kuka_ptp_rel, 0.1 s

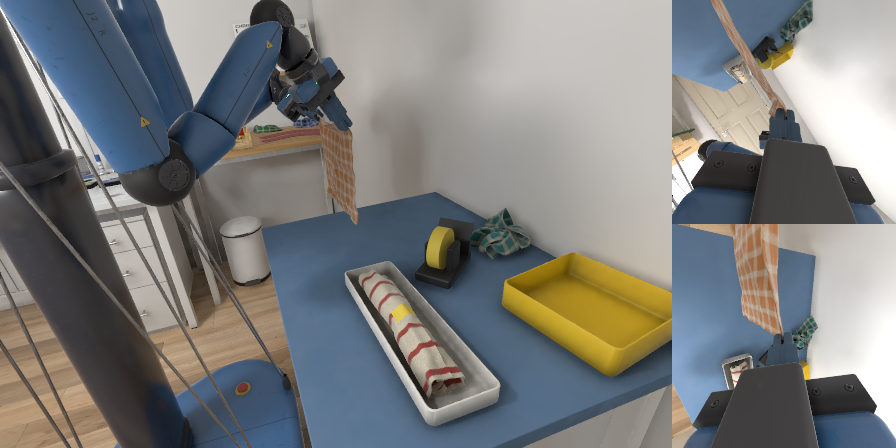R joints -38 5 127 -11 -100 -73, 459 24 286, 53 17 -83, 80 22 56, 2. L joints 39 1 109 77 -108 60, 445 249 284, 42 -86 -31, 73 11 67, 2. Torso joints 761. Base. Camera 275 -688 397, 18 89 -42, 97 -24 -10

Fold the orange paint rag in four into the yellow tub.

R: GRIP(0.2)
L: GRIP(0.0)
